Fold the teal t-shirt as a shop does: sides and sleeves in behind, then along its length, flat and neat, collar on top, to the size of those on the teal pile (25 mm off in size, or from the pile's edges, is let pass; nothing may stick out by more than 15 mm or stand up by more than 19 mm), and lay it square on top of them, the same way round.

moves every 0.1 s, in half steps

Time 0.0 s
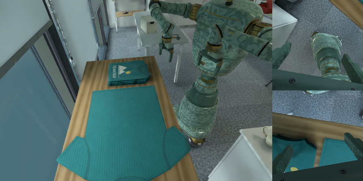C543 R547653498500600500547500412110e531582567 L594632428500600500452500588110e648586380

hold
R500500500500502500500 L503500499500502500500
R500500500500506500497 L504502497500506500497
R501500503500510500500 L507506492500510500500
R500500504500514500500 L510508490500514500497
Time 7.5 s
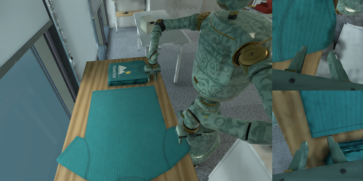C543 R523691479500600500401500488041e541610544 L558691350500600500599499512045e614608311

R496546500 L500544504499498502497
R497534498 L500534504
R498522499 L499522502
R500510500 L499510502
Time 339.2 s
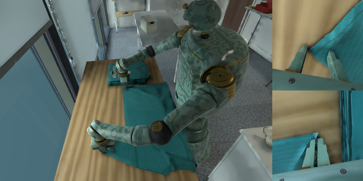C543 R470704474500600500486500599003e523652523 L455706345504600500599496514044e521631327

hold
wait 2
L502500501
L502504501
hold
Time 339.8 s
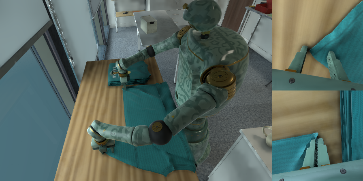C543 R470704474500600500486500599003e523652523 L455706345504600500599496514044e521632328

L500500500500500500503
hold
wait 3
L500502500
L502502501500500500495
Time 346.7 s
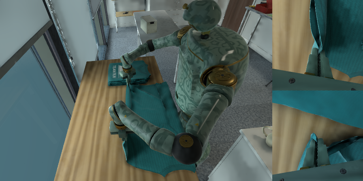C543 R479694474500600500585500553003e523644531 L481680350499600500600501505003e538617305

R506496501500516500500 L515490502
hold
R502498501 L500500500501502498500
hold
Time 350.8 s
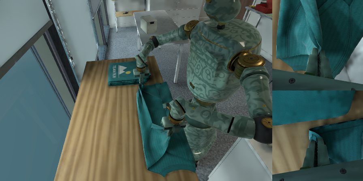C543 R503696477500600500599500516003e530642544 L538684357487599498597513520003e607619322

R505502503500538500500 L517512503498504508500
R505502503500536500500 L515512502500504509500
R504504500500536500500 L515512502500504509500
R504504500500538500500 L515510502498504508500
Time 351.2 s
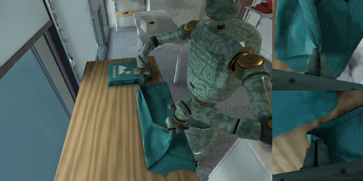C543 R503696478500600500599500489003e530642544 L542687358481598497597519517003e612620321

R506504501500538500500 L516510504498506508500
R505504503498538499500 L515512502497506510500
R506504501498536499500 L515512502497504510500
R506504501500536500500 L514512503500502509500
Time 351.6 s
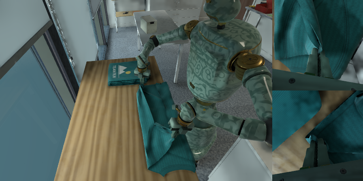C543 R505698478500600500593500462003e531641545 L545689358474597496596526513003e617620320

R504504500500536500500e503506499 L512512502501500507500
R504504500500536500500 L511512501498500508500
R504506500500536500500 L513512501498500508500
R504506500500534500500 L512512502498500508500
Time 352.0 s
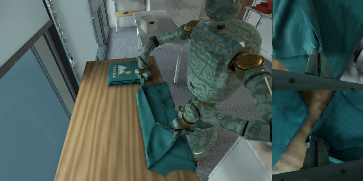C543 R505699478500600500579500439003e531642545 L547692358469595495594531513003e621621320

R506506501500534500500 L512512502501500507500
R505506503500536500500 L511512501501500507500
R503504502500536500500 L512512500498500508500
R504504500501536498500 L511512501498500508500
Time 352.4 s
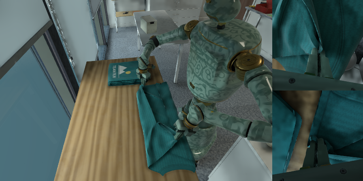C543 R506700478500600500563500423003e531642546 L549695359464593495592536513003e624622320

R504504500501536498500 L512512502500500509500
R504506500500534500500 L512512502498500508500
R503506502500534500500 L512512502498500508500
R505506503500536500500 L512510502499500506500
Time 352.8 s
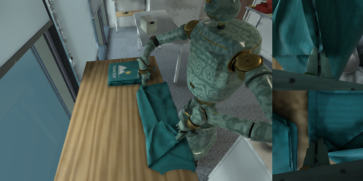C543 R507701478500600500539500408003e531642546 L552698359458591494590542512003e627622320

R504504500500536500500 L512510500501500507500
R504504500500536500500 L512512500500500509500
R504504500500532500500 L511512501498500508500
R502502501500520500500 L508506502
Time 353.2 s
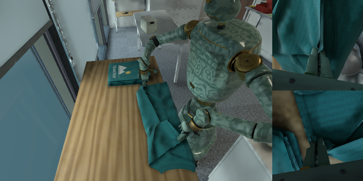C543 R508702478500600500517500401003e531642546 L554700359454589493588546512003e630622320

R502500501500508500500 L503502502
hold
hold
hold
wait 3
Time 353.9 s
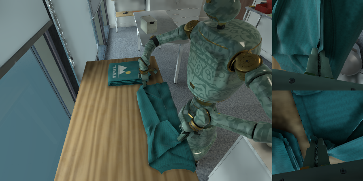C543 R508702478500600500514500401003e531642546 L554700359454588493588547512003e630622320

R499500502500462500500
R499500502500422500500
R500500500500404500500
R503500499500404500500e505512498
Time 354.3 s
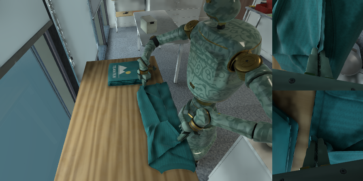C543 R508702478500600500562500422003e531643546 L554700359454588493588547512003e630622320

R502500501499404502500
R502500501499404502500
R500498500500404500500
R501500498502404501500
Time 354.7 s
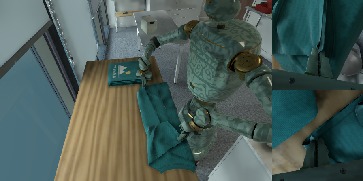C543 R508702478500600500598500481003e532644546 L554700359454588493588547512003e630622320

R501500498500404500500
R502500501500404500500
R500498500500404500500
R500498500499404502500
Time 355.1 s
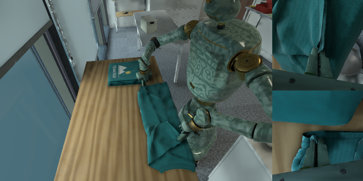C543 R508702478500600500587500548003e533645546 L554700359454588493588547512003e630622320

R500498500499404502500e507510499
R502500501500404500500
R502500501500404500500
R500500500500404500500
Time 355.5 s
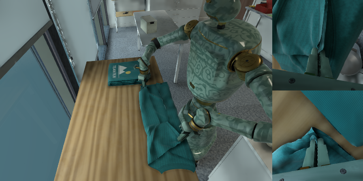C543 R508702478500600500536500593003e534647545 L554700359454588493588547512003e630622320

R500500500499404502500
R500500500499404502500
R501498503500404500500
R502498501502402501500
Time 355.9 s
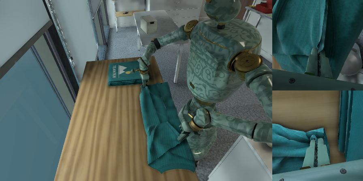C543 R508702478500600500467500594003e534647545 L554700359454588493588547512003e630622320

R500500500500404500500e506512497
R500500500500404500500
R502500501499404502500
R502500501499404502500
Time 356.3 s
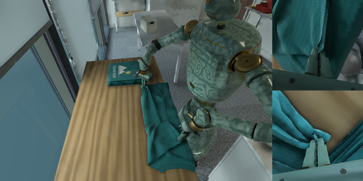C543 R508703478500600500414500550003e535649545 L554700359454588493588547512003e630622320

R500498500500404500500
R500498500500410500500
R500500500500442500500
hold
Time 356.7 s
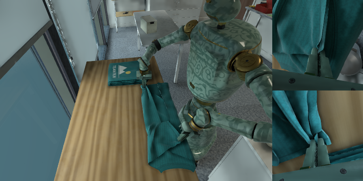C543 R508702478500600500400500501003e536650545 L554700359454588493588547512003e630622320

R500500500500496500500
hold
hold
hold
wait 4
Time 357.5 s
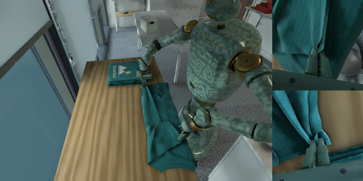C543 R508702478500600500400500501003e536650545 L554700359454588493588547512003e630622320

R499492502 L496490500502500497500
R497486501 L489482499502500492500
R496482500 L488478498501500489500
R496482500 L487480499501500489500
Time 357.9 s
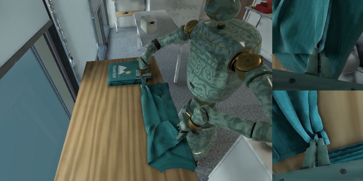C543 R507700478500600500400500501003e535649545 L552697359459591494590541513003e628622320

R496482500 L488480498500500491500
R496484500 L489478499500500491500
R496484500 L488478500501500489500
R496482500 L487480499501500489500
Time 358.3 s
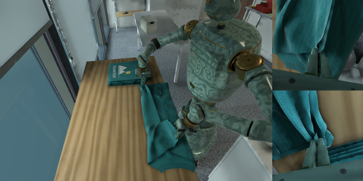C543 R506697478500600500400500501003e533647544 L550693359465593495593536513003e625621320

R496482500 L488480498501500489500
R496482500 L489478499501500489500
R496484500 L488478500501500489500
R496484500 L487478499501500489500
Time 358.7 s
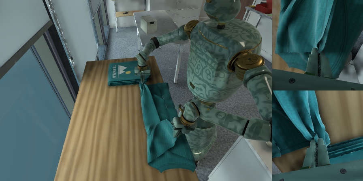C543 R505693478500600500400500501003e532645544 L547689358472596496595528513003e620620320

R494484499500504500500 L482480499501498489500
R493484501500508500500 L480482498501496489500
R491486500500512500500 L479482497501496489500
R491486500502512501500 L479482497502496488500
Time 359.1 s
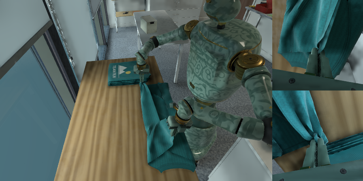C543 R503690478500600500400500506003e531643544 L543685358480598497597520515003e614620321

R491486500502512501500 L479482497502494488500
R491488500500512500500 L477480496501494489500
R491486500500512500500 L477480496501496489500
R491486500500512500500 L478482499503496490500
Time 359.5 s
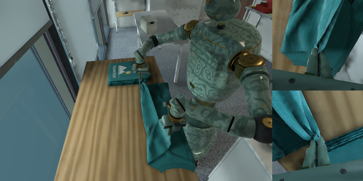C543 R501687477500600500401500515003e529640543 L538681357489599498597512519003e607619322

R491486500500512500500 L478482499501496489500
R491486500500510500500 L479482497502494488500
R493486501500512500500 L479480497502494488500
R493488501500512500500 L480482498501496489500
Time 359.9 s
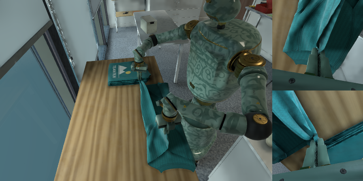C543 R499684477500600500403500524003e528638543 L533677357498600500597502523003e599617324

R496492500 L487488499501498494500
R498496499
hold
hold
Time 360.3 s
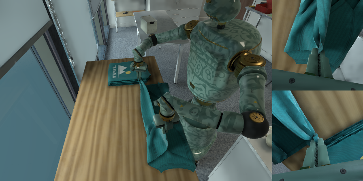C543 R498684477500600500403500526003e527638542 L531676357500600500597500524003e597616325

hold
hold
hold
hold
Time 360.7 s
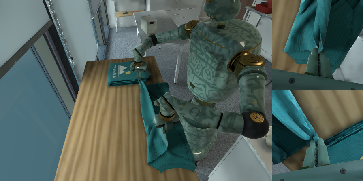C543 R498684477500600500403500526003e527638542 L531676357500600500597500524003e597616325

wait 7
B502501498
B505503496
B509506492
B512509489
